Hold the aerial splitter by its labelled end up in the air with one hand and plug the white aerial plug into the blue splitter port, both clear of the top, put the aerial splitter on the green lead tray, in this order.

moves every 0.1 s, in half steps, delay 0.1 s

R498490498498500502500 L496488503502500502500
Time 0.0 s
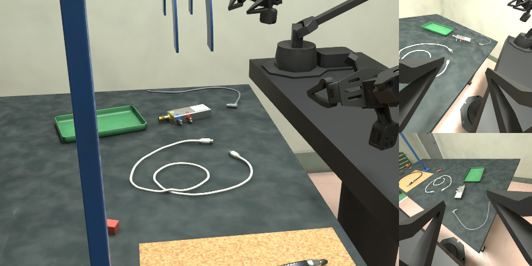C524 R525571627440534428423501564066 L556581488437536568573499568066

R491500485496498499500 L485496507500502498500
R480516461489494494500 L464508515494502489500
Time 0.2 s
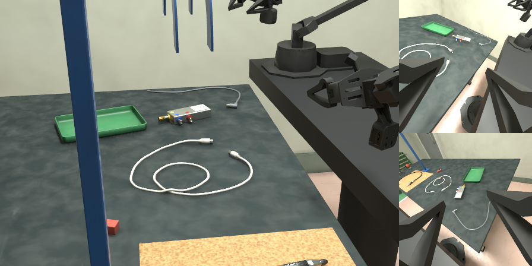C524 R524571627440534427423502564066 L556582488438538569573498568066

R468532431487490486500 L441522530486506480500
R457546406490490480500 L421532542481508475500
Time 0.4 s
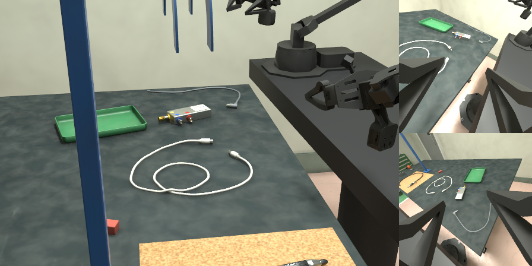C524 R521573622444533424421507561066 L552585490442545568574494567066

R449552392498496478500 L410544552475512474500
R441556385506504478500 L405550557471514477500
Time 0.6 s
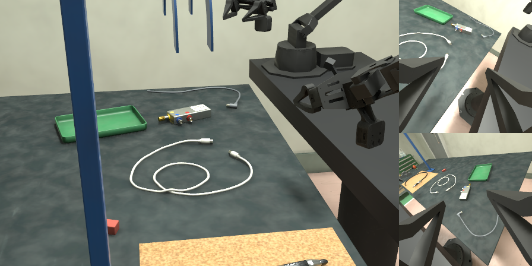C524 R518579613448537423421512560066 L545590494448554566575491566066

R436554382517512482500 L404552561470514479500
R436556382523516483500 L407552565468516484500
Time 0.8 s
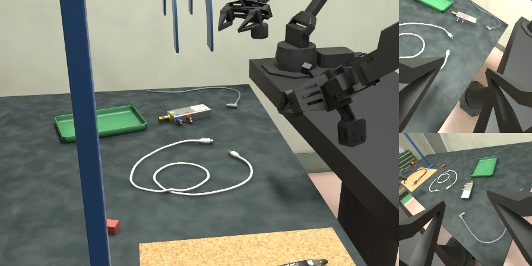C524 R515583606448541425422513561066 L540594497453561564576491565066

R438558388530522484500 L413550564469514490500
R440556391533524483500 L418546559471512495500
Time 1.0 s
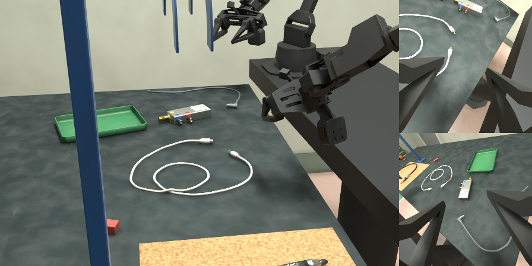C524 R510588598447550432425511566066 L533600502459569560577492563066

R443552397533526483500 L426538551473508499500
R446546402533526483500 L435528543478506502500
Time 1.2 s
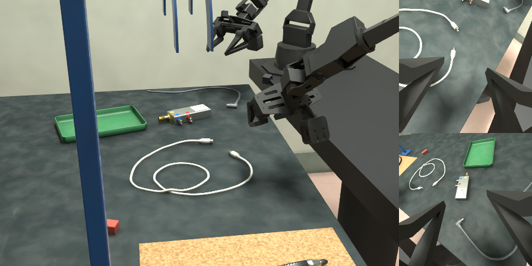C524 R506594590445559441431507572066 L528604505461574555578495562066

R454544409531524482500 L450516534485506505500
R459540414527522481500 L462504526
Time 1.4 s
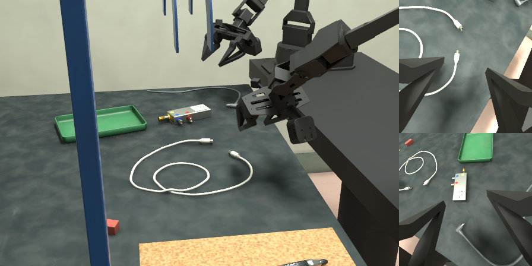C524 R502598584445568452436503577066 L524608507462578551579498562066

R465528423521520482500 L475494519497502507500
R469518435515516485500
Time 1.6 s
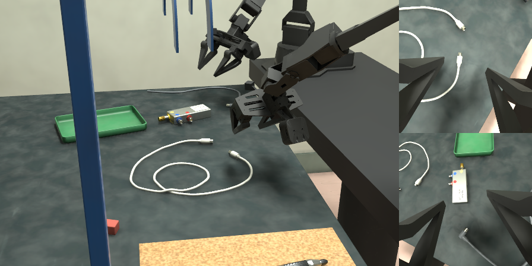C524 R499603577447576462442500581066 L522609508462579549579500561066

R476508448510512490500
R483498463
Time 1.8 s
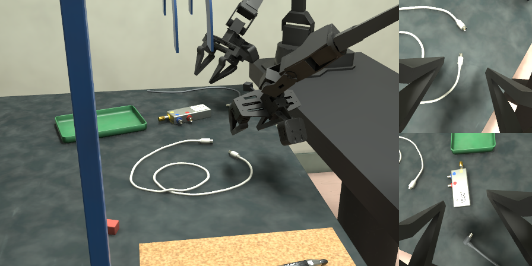C524 R497605574448579467445499583066 L522610508462579549579500561066

R490492471500504498500
R494486479498500500500
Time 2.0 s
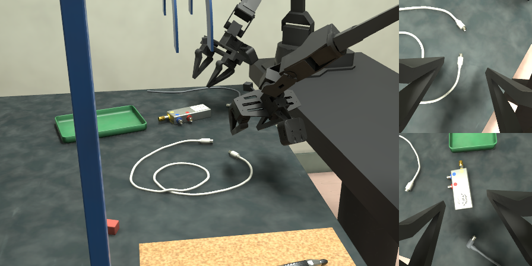C524 R497606573449580468446499584066 L522610508462579549579500561066

hold
hold
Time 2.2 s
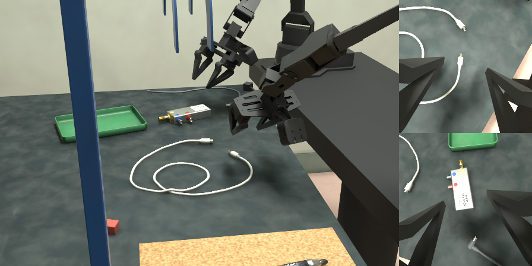C524 R497606573449580469446499584066 L522610508462579549579500561066

R495484487 L490484512503500506468
R491508483492500502500 L485506515505494505500
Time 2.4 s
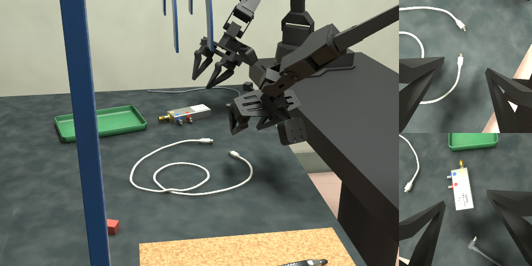C524 R497606573449580469446499584066 L522610508462579549579500561048

R484534479487502498500 L479530518507488505500
R479556476485502499500 L472544522509484506500
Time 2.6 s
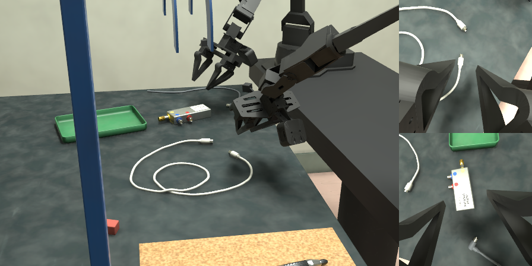C524 R496609571450580467446501584066 L520612509460578549578500563034

R478566480487502498500 L472550522507484507500
R483564487492500500500 L478548514
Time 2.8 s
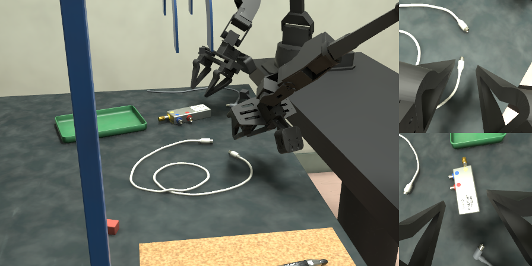C524 R495616569450579464447505585066 L518618511457576548574499567034

R488558492 L487546509502492502500
R491544496496498501500 L493534505
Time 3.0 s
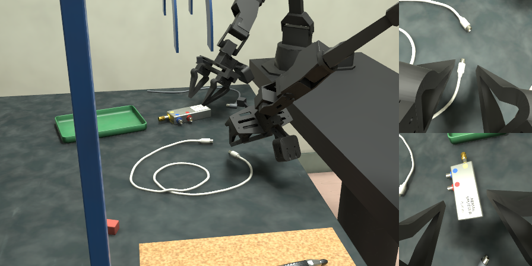C524 R494620569451579463447506585066 L517621511456576548573500568034

R492532500 L497524505
R492516500 L497510505500498502500
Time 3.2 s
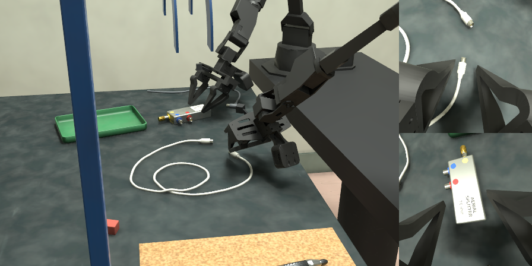C524 R494624568451579463447507584066 L517624511456576548573499569034

R492504500498498502500 L495500507
R493496497 L497494507501500504500
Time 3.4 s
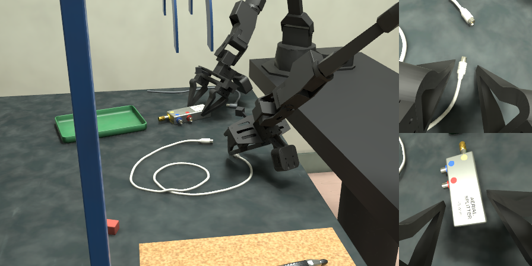C524 R494625568451579462446507584066 L517625511456576547572499569034

hold
hold
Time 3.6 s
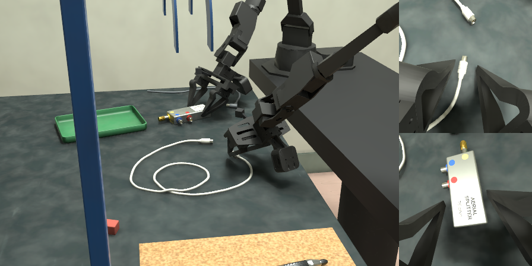C524 R494625568451579462446507584066 L516625511455576547572500569034

hold
R498482498494500503500 L498494498502500500500
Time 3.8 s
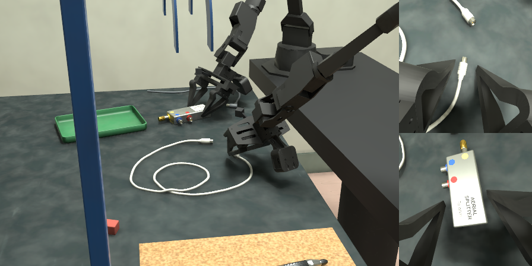C524 R494625568451579462446507584066 L516625511455576547572500570034

R500474498 L497496493502498500500
R502476500 L494492491
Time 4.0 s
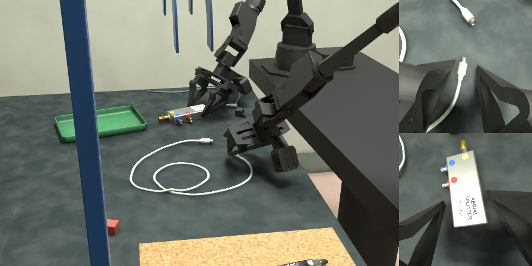C524 R494625568451579462446507584066 L517625511455576547572499569034

R500476500 L492486489502496502500
R500476498 L492484491
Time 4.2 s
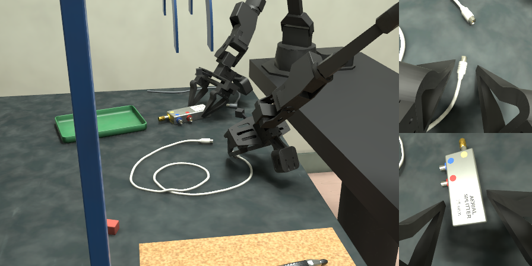C524 R495626569451579462446507584066 L516626510455576547572499570034

hold
L493482497503498504500
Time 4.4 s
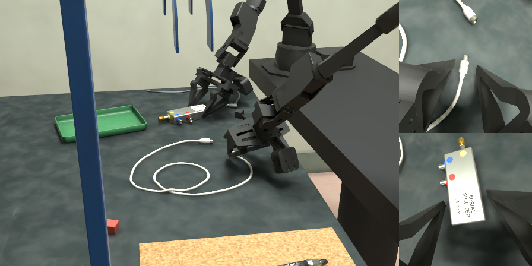C524 R495626569451579462446507584066 L517626510456576547572499570034

R497474493
hold
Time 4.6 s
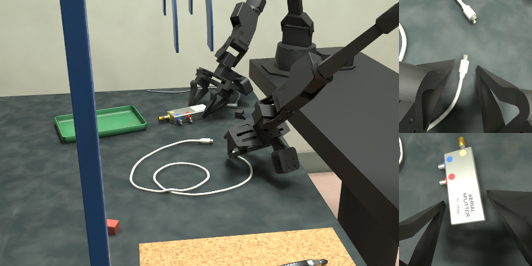C524 R495626569451579462446507584066 L517626510456576547571498570034

hold
L493488493501498504500
R497474493494500503460 L492492491498498502466
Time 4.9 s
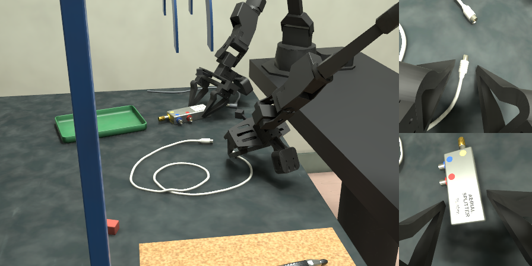C524 R495626569451579462446507584066 L517626510456576547571498570034

R497474493494500503460 L492494491
R497474493494500503460
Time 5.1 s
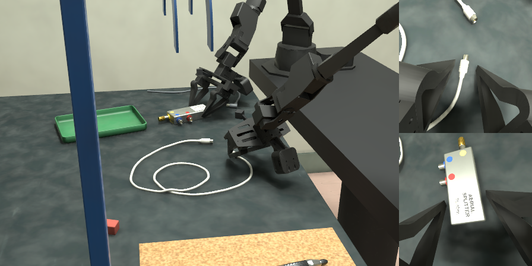C524 R495626569451579462446507584046 L517626510455576547571499570012

R497474493494500503490
R497468493495500505490 L491486496
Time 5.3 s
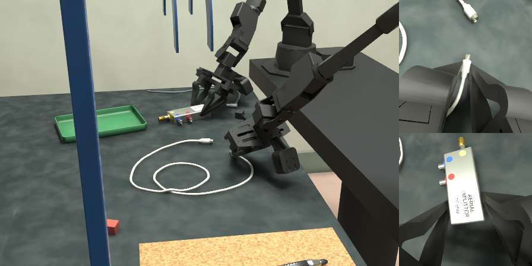C524 R495626569451579462446507584046 L517626510455576547571499570011

R492438489493500507490 L487454498505498505500
R491404483 L483416505507498507500
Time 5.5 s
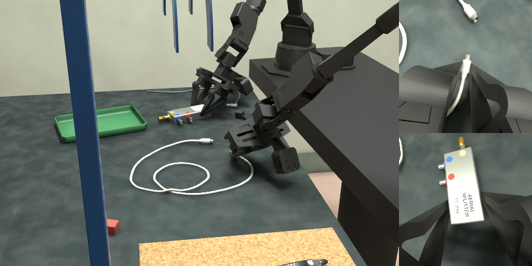C524 R495626569451579462446507584046 L517626510455577546571499570011

R503374471491498508500 L483384518510502508500
R518358454489498506500 L480362532508508511500
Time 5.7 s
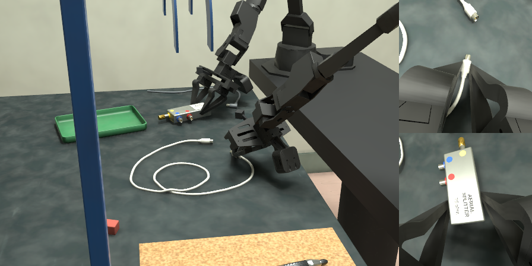C524 R494622570451579464445504584046 L517624509456577547570497571011

R542362435487496505500 L475372550504516511500
R564374420489494504500 L474392566500524510500
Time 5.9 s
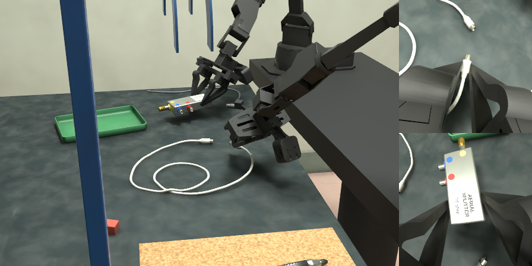C524 R496612567450579463445505584046 L516614512457576549572496569011

R575386414489492506500 L475402580500528510500
R575396416 L476408586502528510500
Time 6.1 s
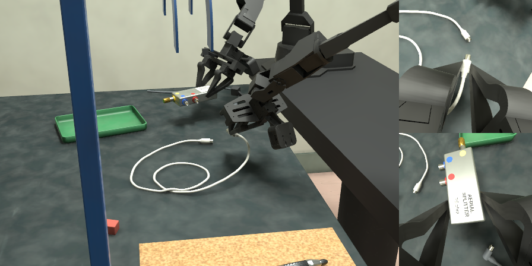C524 R501608563451579462445505583046 L514610515459576550575498566011

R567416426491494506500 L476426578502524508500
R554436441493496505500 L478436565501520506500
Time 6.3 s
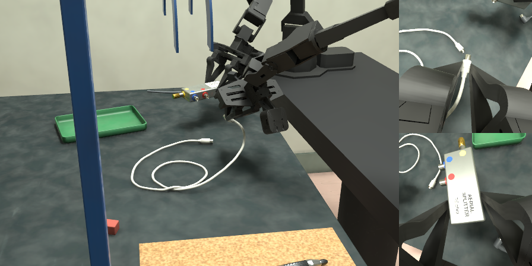C524 R507604557451578461443505582046 L513604521462576553580499560011

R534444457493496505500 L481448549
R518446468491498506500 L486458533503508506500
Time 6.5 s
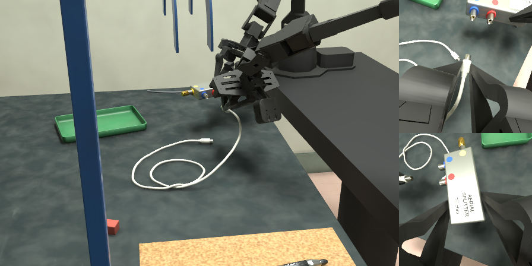C524 R512601554452578461442505581046 L511601525464576554583500555011

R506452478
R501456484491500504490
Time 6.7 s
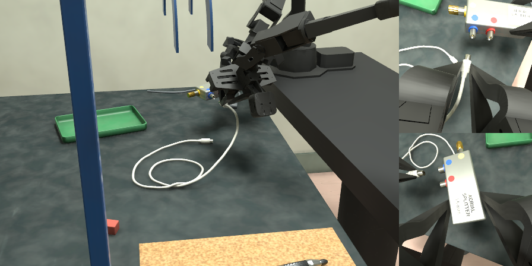C524 R513600552451578461442504581036 L511600527465576555584500554011

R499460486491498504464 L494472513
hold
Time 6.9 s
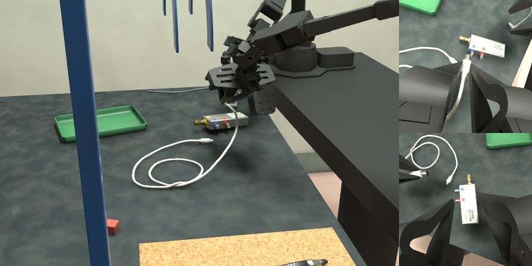C524 R513600552451578461442504581017 L511600527465576555584500554011

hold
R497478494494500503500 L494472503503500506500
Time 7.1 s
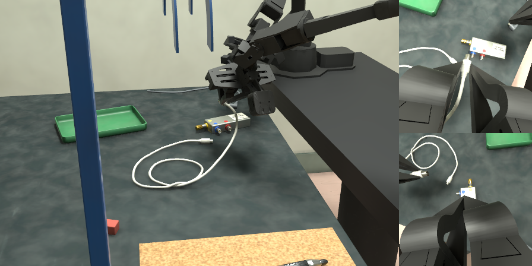C524 R513600552451578460442505581000 L511600527465576555584500554011

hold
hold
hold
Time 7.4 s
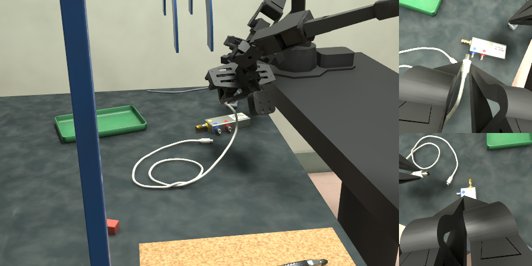C524 R513599552451578460442505581000 L511600527465576555584500554011

hold
R508498500498502500540
R518518507500504498540
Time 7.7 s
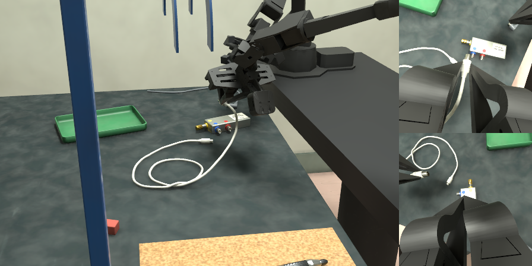C524 R513599552451578460442505581000 L511600527465576555584500554011

R526538509501506496540
R532552506501506496535
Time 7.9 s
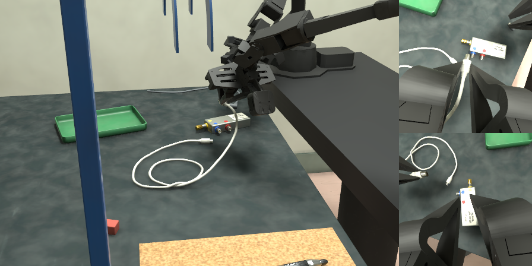C524 R514602553451578462444505583040 L511600527465576555584500554011

R533556504500506498500
R531558504500506498500
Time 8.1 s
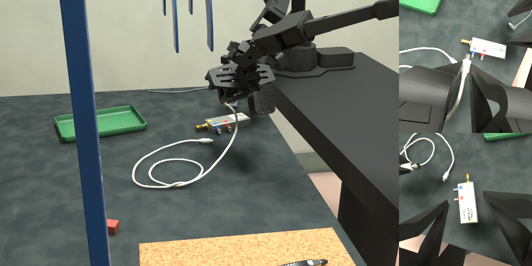C524 R516606554451579463446506584066 L511600527465576555584500554011

R529558505500504498500
R523556502
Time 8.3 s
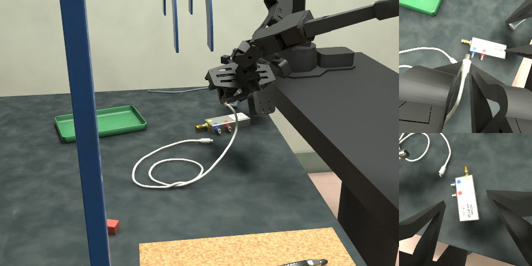C524 R518611555451580465448506585066 L511600527465576555584500554011

R516552501498500500500
R510546498
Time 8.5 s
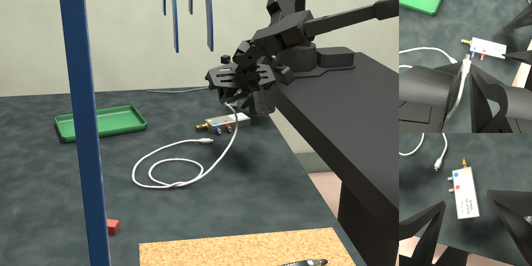C524 R520616555451580465449506586066 L511600527465576555584500554011

R504538497498500502500
R499532496
